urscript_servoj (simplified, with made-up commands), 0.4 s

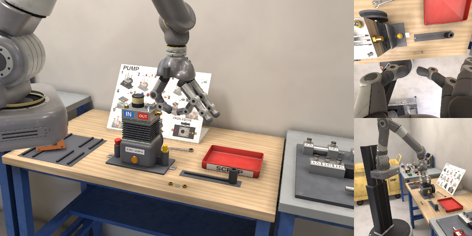R joints 28 23 41 122 -35 49 66, 498 57 1011, 1 0 -100, 61 -79 1, 16, tips 0 -21 158, 30 124 158, 0 18 160, -30 124 157. Torso joints 821. Base. Camera 46 -879 1354, 42 85 -33, 90 -43 4
servoj([0.4899, 0.3957, 0.7072, 2.1291, -0.6129, 0.8565, 1.1583])
rq_move(229)
set_thumb([0.000, -0.021, 0.158])
set_index([0.030, 0.124, 0.158])
set_middle([0.000, 0.018, 0.160])
set_ring([-0.030, 0.124, 0.157])
set_torso([0.821])
set_base([0.000, 0.000, 0.0000])

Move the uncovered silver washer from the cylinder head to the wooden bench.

servoj([0.4045, 0.3774, 0.8588, 2.1207, -0.6495, 0.9400, 0.9916])
set_index([0.030, 0.126, 0.156])
set_base([0.000, 0.000, 0.0001])
